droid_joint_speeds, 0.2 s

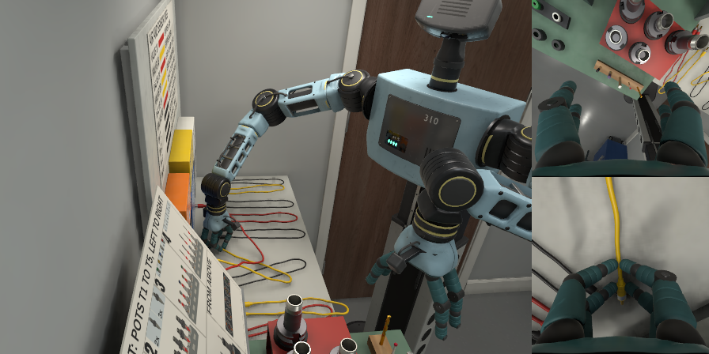R joints 55 59 -93 76 80 -54 4, 441 -389 813, 0 2 -100, 96 29 0, 1, tips 19 -10 129, 19 7 128, -19 13 128, -19 -11 128. L joints 80 56 -63 102 -92 109 -46, 471 271 1175, 0 0 -100, 0 -100 0, 112, tips 19 66 131, 19 -66 131, -19 -66 131, -19 66 131. Torso joints 825. Base. Camera 952 484 1646, -54 -68 -49, -80 60 5

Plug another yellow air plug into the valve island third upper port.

[0.03, 0.05, 0.01, 0.08, -0.02, -0.03, 0.03, 1.00, 0.000, 0.006, -0.001, 0.000, 0.000, 0.000, 0.000, 0.000, 0.000, 0.000, 0.000, 0.000, 0.00, 0.01, 0.00, 0.02, 0.01, 0.00, 0.00, 0.00, 0.000, 0.000, 0.000, 0.000, 0.000, 0.000, 0.000, 0.000, 0.000, 0.000, 0.000, 0.000, 0.000, 0.000, 0.000, 0.00]
